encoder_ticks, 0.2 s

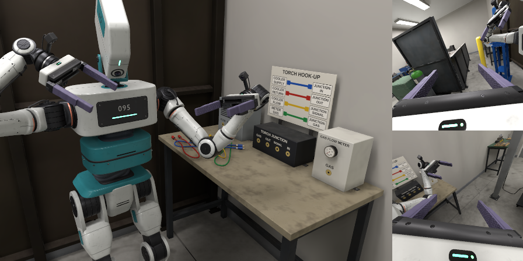R joints 97 61 -19 139 -67 89 66, 293 -130 1285, 61 61 -50, 55 -78 -29, 128. L joints 53 10 21 95 93 -110 138, 488 155 1234, 13 -99 -7, -98 -12 -19, 128. Torso joints 358. Base. Camera 1145 -420 1470, -75 58 -33, 61 79 1
3157,2739,1830,3630,1287,3062,2799,128,2651,2163,2291,3126,3110,799,3621,128,358,0,0,2048

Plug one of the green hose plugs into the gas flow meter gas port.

3158,2740,1831,3631,1288,3062,2800,128,2651,2163,2291,3127,3110,799,3622,128,358,36,2,2130
